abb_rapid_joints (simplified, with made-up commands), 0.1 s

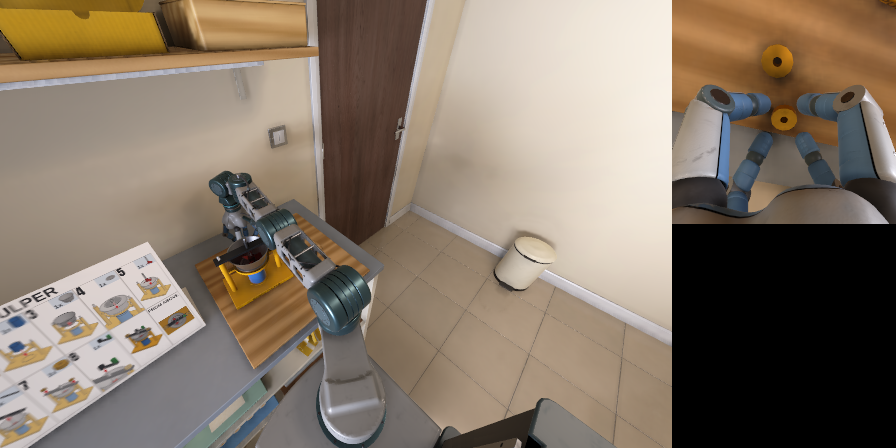R joints 35 -32 75 15 -28 91 -33, 737 -83 42, 0 0 -100, 52 86 0, 45, tips 0 -32 157, 32 0 157, 0 32 157, -32 0 157. Torso joints 581. Base. Camera 1 104 701, 54 -52 -66, -70 -72 0
MoveAbsJ [34.7,-32.2,75.0,14.5,-28.4,90.6,-32.9], v10, fine, tool0;
g_MoveTo 45.4;
Set_thumb [0.0,-32.3,157.4];
Set_index [32.0,0.0,157.4];
Set_middle [0.0,32.1,157.4];
Set_ring [-32.1,0.0,157.2];
Set_torso [581.2];
Set_base [0.0,0.0,0.0];

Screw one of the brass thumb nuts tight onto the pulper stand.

MoveAbsJ [35.3,-32.9,76.9,12.8,-28.9,90.3,-32.5], v80, fine, tool0;
g_MoveTo 45.7;
Set_index [32.5,0.0,157.8];
Set_middle [0.0,32.6,157.8];
Set_ring [-32.4,0.0,157.3];
